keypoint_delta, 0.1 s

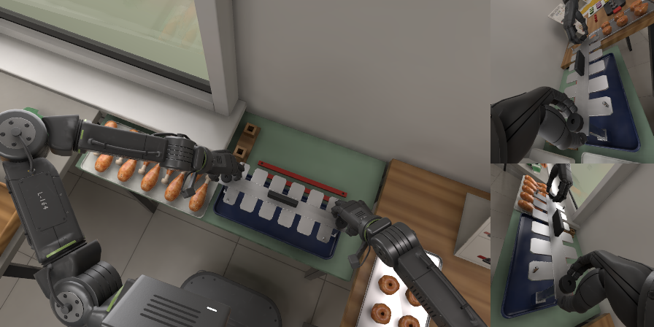R 228 913 188, 1 100 0, -45 1 89, 36, tips 13 15 105, 20 63 105, 5 64 105, -9 34 55, -18 34 49. L -66 913 308, -2 100 0, -98 -2 -19, 36, tips 12 -15 105, 20 -64 105, 6 -63 105, -8 -34 54, -18 -33 48. Base. Camera 1839, -2 93 35, 100 2 0

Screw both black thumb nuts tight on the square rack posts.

R501499501513501521480500482t500500500i500499500m500500500r500500501l500500501 L499499502513500473496498528t500500500i500500500m500500500r500500501l500500500 B500500500
